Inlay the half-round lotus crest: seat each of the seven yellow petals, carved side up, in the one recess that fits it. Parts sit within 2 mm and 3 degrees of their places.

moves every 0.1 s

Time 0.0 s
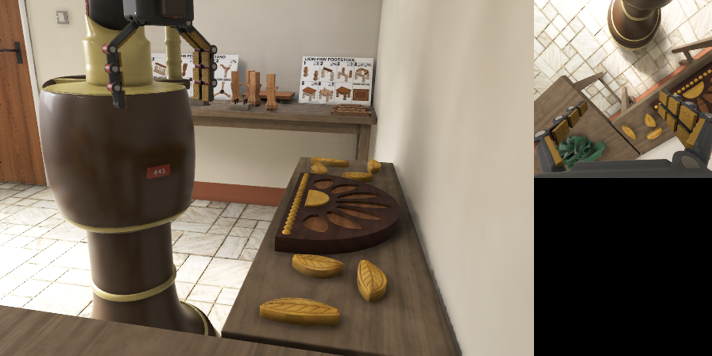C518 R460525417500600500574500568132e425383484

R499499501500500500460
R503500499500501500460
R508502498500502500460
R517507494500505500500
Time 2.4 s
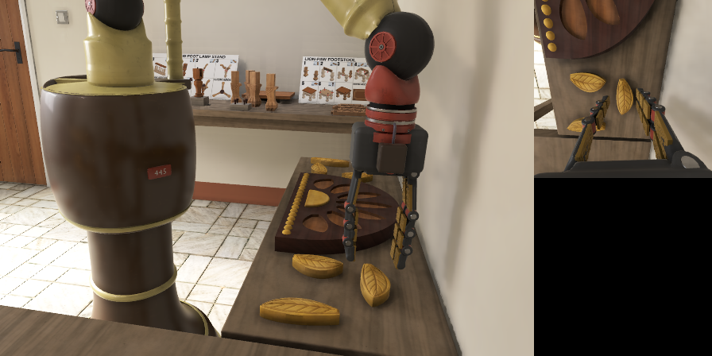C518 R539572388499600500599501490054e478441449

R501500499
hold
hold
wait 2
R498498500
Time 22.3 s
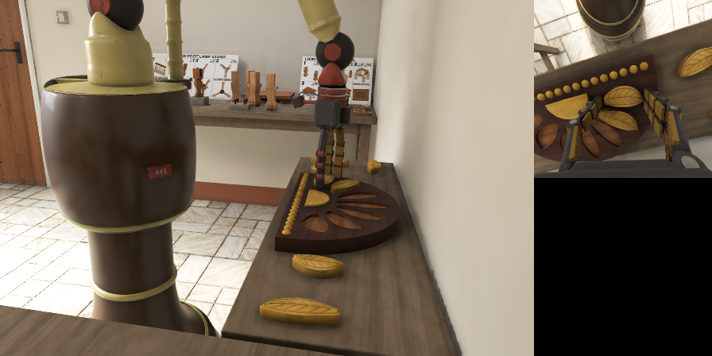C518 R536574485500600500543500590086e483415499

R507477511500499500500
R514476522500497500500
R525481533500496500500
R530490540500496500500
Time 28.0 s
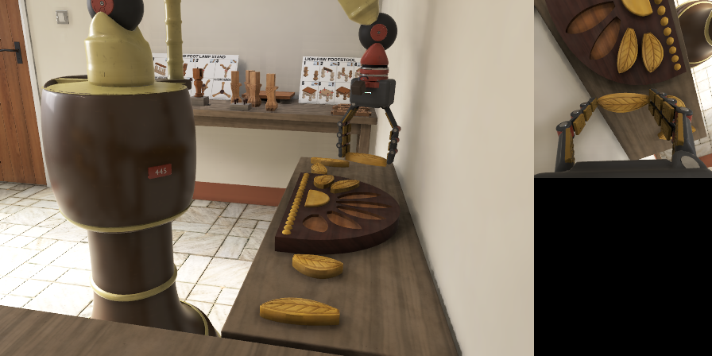C518 R560565492500600501413500550102e490418506

R484498453499465500500
R484500454499465500500
R485502457499466500500
R486505461500469500500
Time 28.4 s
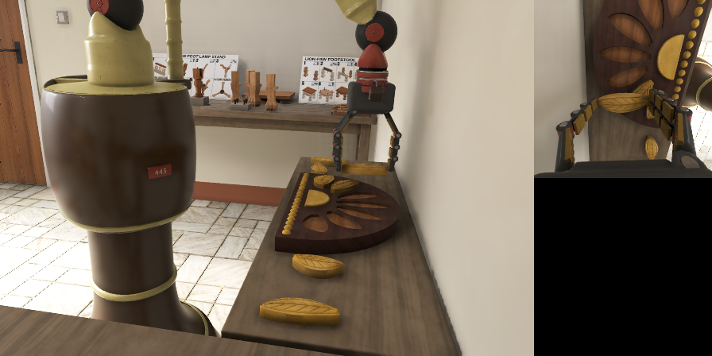C518 R554566473500600501400500501102e487418496

R489509470500474500500
R493512479499480499500
R496511489499488499500
R498508495499494500500
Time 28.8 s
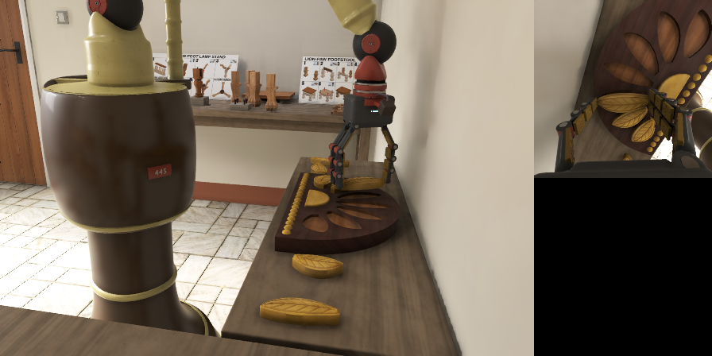C518 R552571465500600501403500476102e487421489

R499503498
R499500500
R498499500
hold
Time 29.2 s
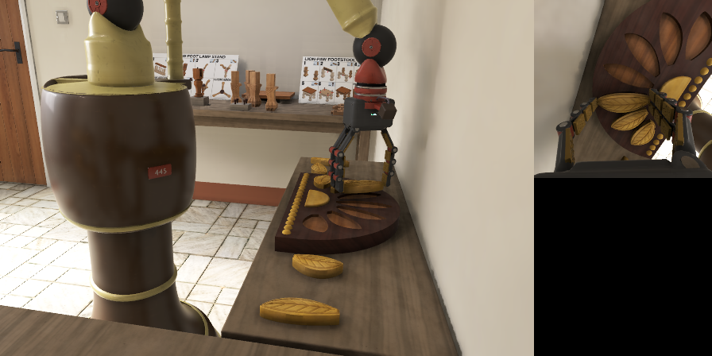C518 R551572465500600500403500475102e488422489

hold
hold
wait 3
R498500502
R497503503
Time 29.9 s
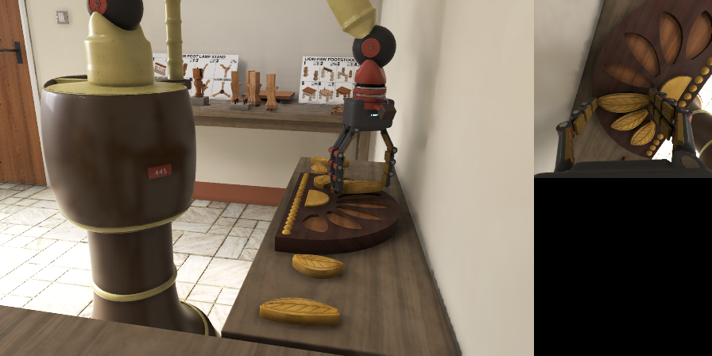C518 R551573465500600501403500475102e488422489

R497505502
R499504500
R499504500
R499504500
